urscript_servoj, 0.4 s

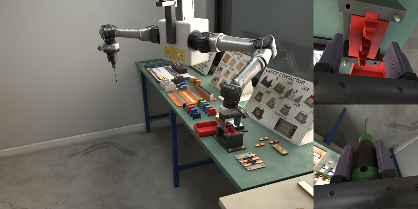R joints 98 56 -85 124 99 -97 -141, 419 -241 314, 0 0 -100, 48 -87 0, 31. L joints 68 99 -94 101 88 -63 68, 305 632 101, 0 0 -100, 92 -40 0, 66. Torso joints 393. Base. Camera 1296 1376 763, -55 -73 -40, -78 62 -7
servoj([1.7035, 0.9848, -1.4920, 2.1658, 1.7350, -1.6860, -2.4548]) # right
rq_move(170) # right
servoj([1.1807, 1.7292, -1.6447, 1.7551, 1.5439, -1.1073, 1.1944]) # left
rq_move(77) # left
set_torso([0.393])
set_base([0.000, 0.000, 0.0000])

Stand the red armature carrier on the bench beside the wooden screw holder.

rq_move(255) # right
servoj([1.1455, 1.6943, -1.6823, 1.7221, 1.5376, -1.0341, 1.1983]) # left
